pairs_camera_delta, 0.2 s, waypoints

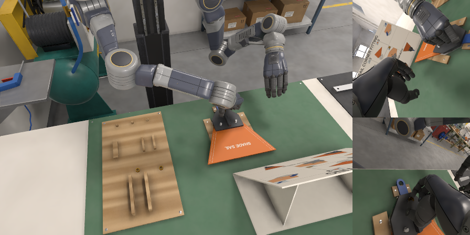R 189 -22 876, 3 62 78, 53 -68 51, 2, tips 17 35 106, 18 59 108, 6 45 62, -10 43 56, -22 42 51. L 355 -99 833, 28 80 54, 34 -61 72, 30, tips 15 -24 125, 21 -69 126, 4 -69 125, -12 -70 122, -27 -72 109. Base. Camera 699, -3 -62 -78

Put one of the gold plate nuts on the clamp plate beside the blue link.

R: position x=+0 y=+2 z=+4 grip=-2 thumb thumb_x=+2 thumb_y=+20 thumb_z=-14 index index_x=+4 index_y=-19 index_z=-13 middle middle_x=+0 middle_y=-1 middle_z=+1 ring ring_x=+0 ring_y=+0 ring_z=+0 little little_x=+0 little_y=+0 little_z=+0 | L: position x=+0 y=+0 z=+0 rotation rx=+0.0 ry=+0.1 rz=+0.0 grip=-1 thumb thumb_x=+0 thumb_y=+0 thumb_z=+0 index index_x=+0 index_y=+0 index_z=+0 middle middle_x=+0 middle_y=+0 middle_z=+0 ring ring_x=+0 ring_y=+0 ring_z=+0 little little_x=+0 little_y=+0 little_z=+0 | base forward=+0 left=+0 turn_left=+0.0
